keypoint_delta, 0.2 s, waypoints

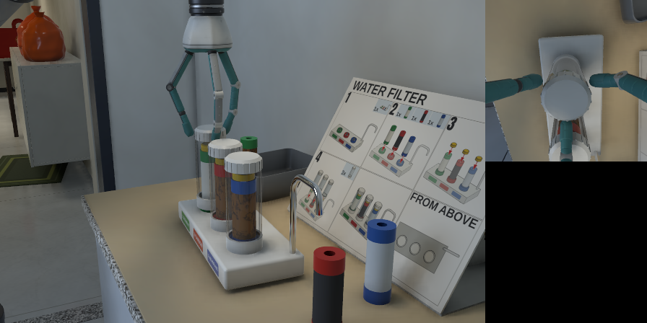R -62 220 919, 0 100 0, 97 0 -23, 62, tips 0 -37 199, 32 19 200, -32 19 199. Base. Camera 409, 0 29 96, 100 1 0

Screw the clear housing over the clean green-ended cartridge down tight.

R500500500499501448499501552t500499500i501500500m499500500 B500500500
